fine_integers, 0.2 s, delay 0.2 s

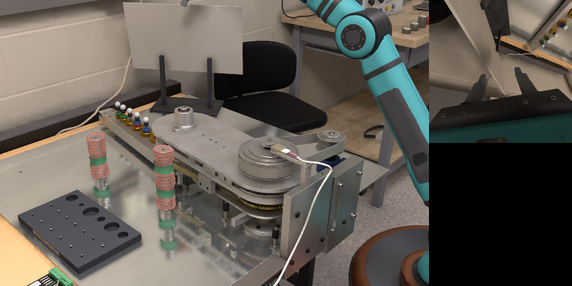R 199 -963 422, 14 -50 -85, 80 57 -21, 60. Base. Camera 1276 354 730, -60 -66 -45, -74 67 0
19907,-96323,42245,11788,24555,-5818,5986,0,0,0

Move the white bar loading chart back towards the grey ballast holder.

18071,-98073,42481,11395,24579,-5756,5986,-21,-12,2
